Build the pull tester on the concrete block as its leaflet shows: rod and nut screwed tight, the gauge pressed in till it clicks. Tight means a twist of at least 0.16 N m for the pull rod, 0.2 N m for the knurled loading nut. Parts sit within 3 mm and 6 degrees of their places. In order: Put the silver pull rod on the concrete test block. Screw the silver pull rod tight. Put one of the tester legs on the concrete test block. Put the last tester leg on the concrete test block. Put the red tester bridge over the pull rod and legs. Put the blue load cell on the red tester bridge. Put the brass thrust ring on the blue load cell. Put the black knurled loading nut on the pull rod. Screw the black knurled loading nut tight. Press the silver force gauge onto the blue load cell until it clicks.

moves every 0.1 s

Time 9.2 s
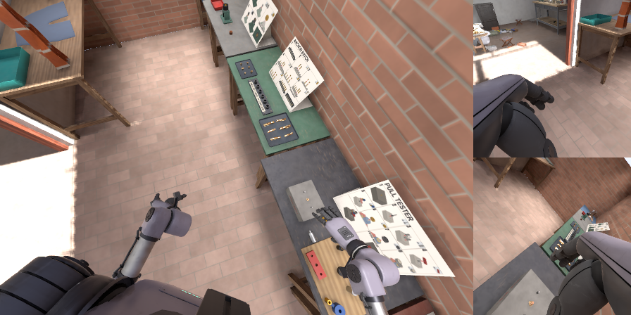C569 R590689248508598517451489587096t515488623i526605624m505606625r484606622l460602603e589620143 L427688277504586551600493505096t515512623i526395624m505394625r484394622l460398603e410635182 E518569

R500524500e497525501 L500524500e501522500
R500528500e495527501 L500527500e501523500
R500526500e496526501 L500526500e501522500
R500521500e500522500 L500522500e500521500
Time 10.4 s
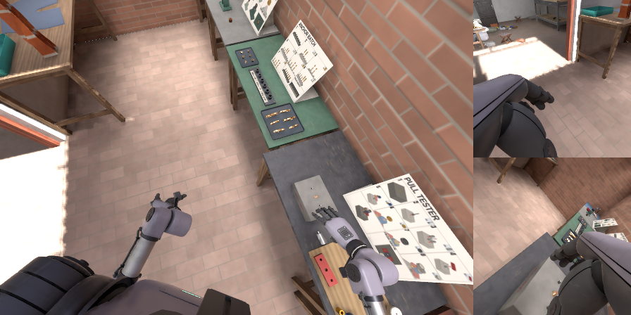C568 R593693249508598517451489587096t515488623i526605624m505606625r484606622l460602603e591624144 L430693278504586552600493505096t515512623i526395624m505394625r484394622l460398603e413638184 E518569

R500502500
hold
hold
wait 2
E489499
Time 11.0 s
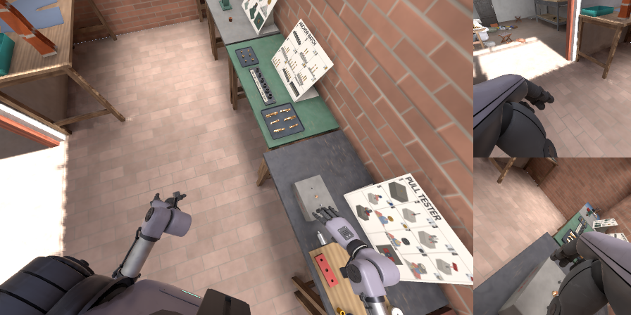C568 R588688249508598517451489587096t515488623i526605624m505606625r484606622l460602603e586619144 L424687278504586551600493505096t515512623i526395624m505394625r484394622l460398603e407634183 E518569

E466498
E434495
E401493
E373490
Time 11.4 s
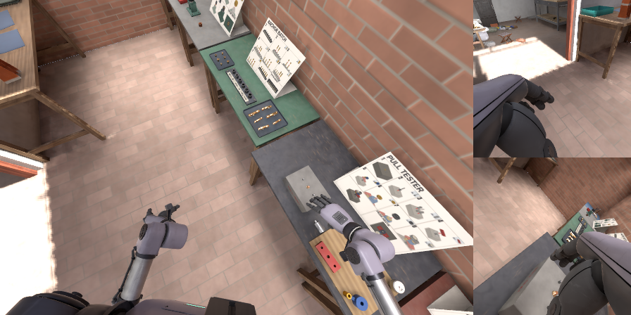C568 R592691261505598518438489578096t515488623i526605624m505606625r484606622l460602603e607623157 L426691264496586551598493520096t515512623i526395624m505394625r484394622l460398603e424638168 E506568

E353489
E342488
E343489
E352489
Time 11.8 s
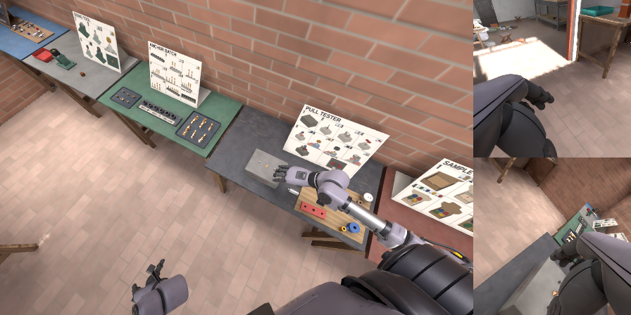C566 R557691305494598518405489530096t515488623i526605624m505606625r484606622l460602603e628623228 L418691214467586540569493572096t515512623i526395624m505394625r484394622l460398603e471638134 E470565

E374491
E404493
E440496
hold
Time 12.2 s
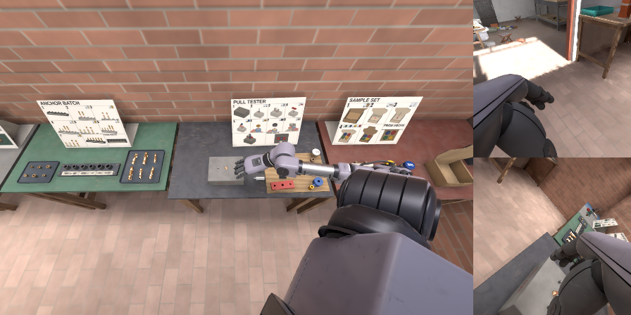C564 R517693323486598513403489479096t515488623i526605624m505606625r484606622l460602603e617625291 L441693176452586519525493597096t515512623i526395624m505394625r484394622l460398603e526640132 E445563

hold
hold
hold
hold
hold
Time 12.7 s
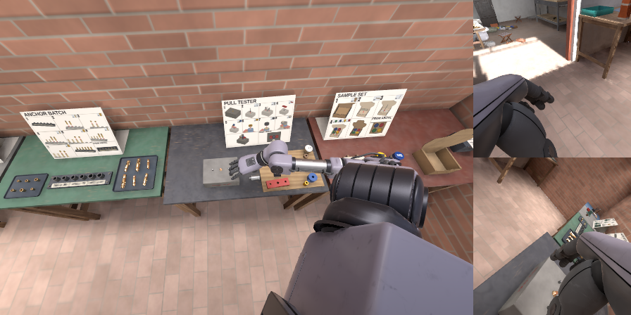C563 R511693324485598512405489472096t515488623i526605624m505606625r484606622l460602603e612625299 L445693172451586515518493598096t515512623i526395624m505394625r484394622l460398603e533640134 E441563

R502500504500502499500t500501500i500499500m500499500r500499500l500499500
R505500509500506499500t500504501i500496501m500495500r500496500l501497502
R509502523500515500500t500507501i499493501m500492500r501492500l501495503
R511503534501523501500t500510501i499491501m500490500r501490500l502493504
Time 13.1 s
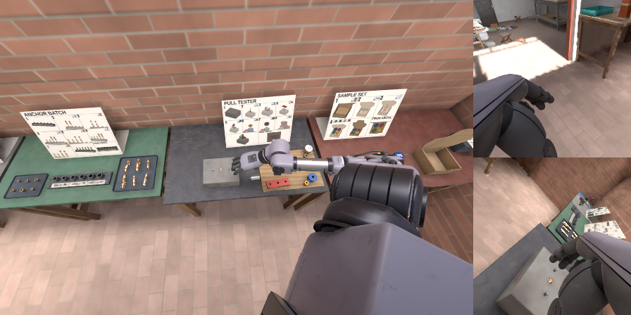C563 R513694329487598513402490482095t515492624i525601625m505602625r484602622l461599605e614623300 L445693172451586515518493598096t515512623i526395624m505394625r484394622l460398603e533640134 E441563

R511504538502529502500t500511500i499490500m500490500r501489500l502493503
R511504537503532503500t500511500i499490500m500489500r501490500l502493503
R511505533503532504500t500511500i499490500m500489500r501490500l502493502
R511504529502530504500t500511500i499489500m500489500r501489500l502491502
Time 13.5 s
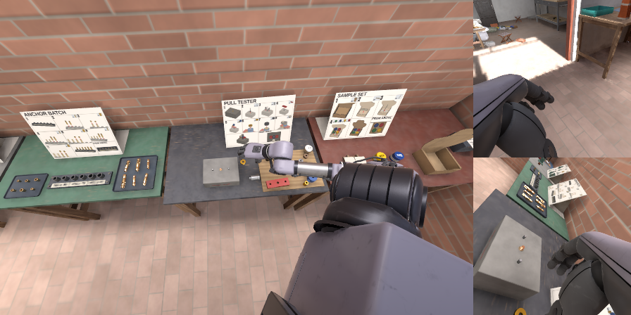C563 R518696345491597520405485529064t515507624i524586626m505587625r486587622l463588609e614626295 L445693172451586515518493598096t515512623i526395624m505394625r484394622l460398603e533640134 E441563

R513505527500530504500t500506500i499489500m500489500r501489500l502490501
R516505527498531504500t500504500i500496500m500495500r500495500l501495500
R520506526498533504500t500503500i500497500m500496500r500496500l501497500
R525506526497536504500t500504500i500498500l501497500
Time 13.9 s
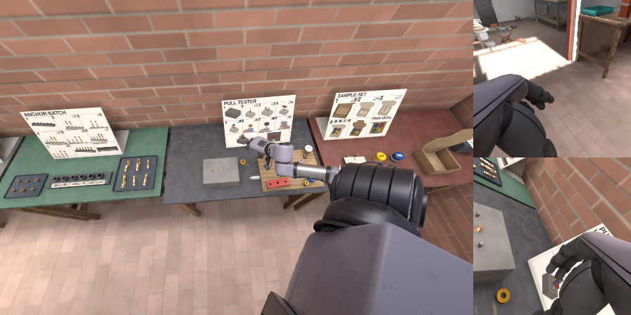C563 R525698356495598520429483568051t515513624i523579626m505579625r486579622l465581610e612628292 L445693172451586515518493598096t515512623i526395624m505394625r484394622l460398603e533640133 E441563

R530508523494538503500t500499500i500499500m500499500
R534508522490538501500t500507499i500495499m500497499
R540510518487537501500t500501500i500499500m500499500l500501500
R545512515487535500500t500504500i500498500m500499500l500500499
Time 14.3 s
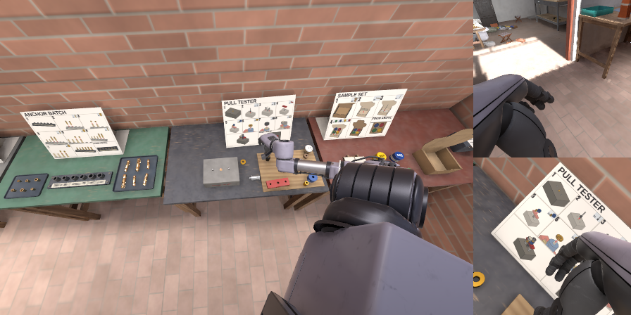C563 R538701363499600508467492594044t515517624i523575625m505576625r486578622l465578610e612627296 L445693172451586515518493598096t515512623i526395624m505394625r484394622l460398603e533640133 E441563

R542515509491526500500t500499500i500502500m500501500
R531514505496514500500l500499500
R517511501499506500500
R507506500
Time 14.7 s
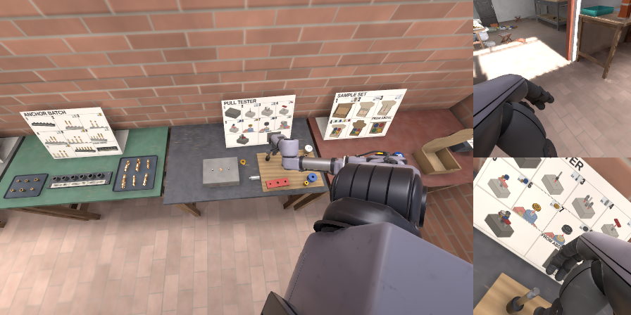C563 R551707366500600500492500600046t515516624i523577625m505577625r486578622l465578609e615622299 L445693172451586515518493598096t515512623i526395624m505394625r484394622l460398603e533640134 E441563

R501503500
hold
hold
hold
R499507500
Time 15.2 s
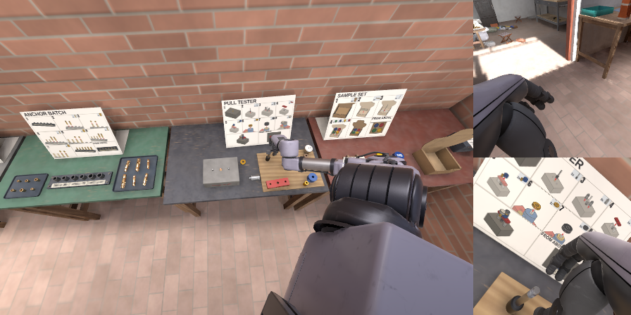C563 R552707366500600500492500600046t515516624i523577625m505577625r486578622l465578609e614623298 L445693172451586515518493598096t515512623i526395624m505394625r484394622l460398603e533640134 E441563

R498515500
R496525500
R495531500
R496536500
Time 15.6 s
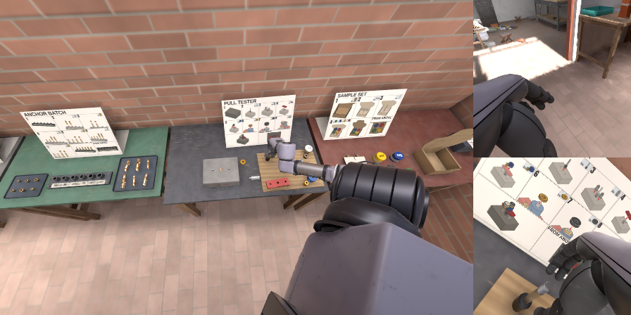C563 R551714366500600500492500600046t515516624i523577625m505577625r486578622l465578609e608632293 L445693172451586515518493598096t515512623i526395624m505394625r484394622l460398603e533640134 E441563

R498536499t500501500i500499500m500499500r500498500l500499500
R499532500t500505500i500495500m500496500r500496500l501496500
R500527500
R500519500500499500500t500507500i500497500m500499500r500497500
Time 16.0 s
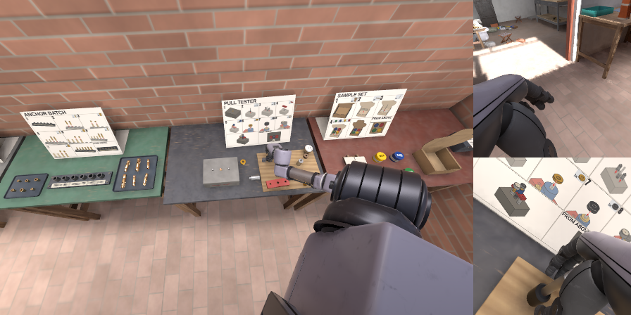C563 R550728366500600500492500600041t515519624i523575625m505575625r487575622l466575609e599641288 L445693172451586515518493598096t515512623i526395624m505394625r484394622l460398603e533640134 E441563

R500513499t500499500m500500501
R500505500500500500500t500501500i500499500
Rt500510498i499494499m500496499
R501500500t500500501i500500501m500498499
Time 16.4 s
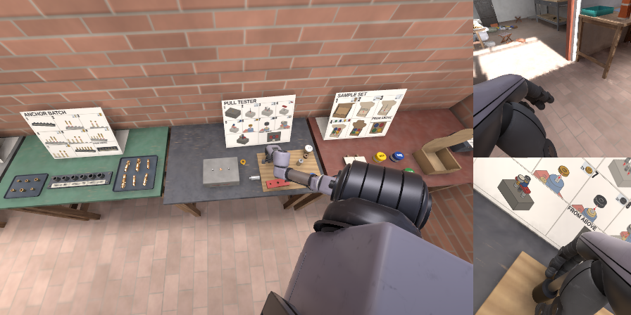C563 R550733366500600500491500600037t515521624i523572625m505574626r487573622l466574610e596642288 L445693172451586515518493598096t515512623i526395624m505394625r484394622l460398603e533640134 E441563

Rt500504500i500498500m500497500r500497500l501497500
Rt500497501i500500501m500500501r500498500l500499500
Rt500503500i500496500m500496501r500495500l501496500
Rt500503500i500495500m500495500r500495500l501495500
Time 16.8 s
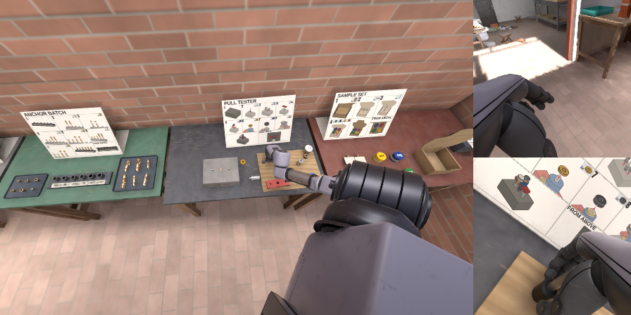C563 R550733366500600500492500600030t515525624i522569626m505571626r487570622l467572610e596642287 L445693172451586515518493598096t515512623i526395624m505394625r484394622l460398603e533640134 E441563

Rt500504500i499494500m500494500r500495500
Rt500504500i499494500m500494500r500495500l501495500
Rt500503500i500499500m500495500r500495500l501495500
Rt500499500m500494500r500495500l501495500
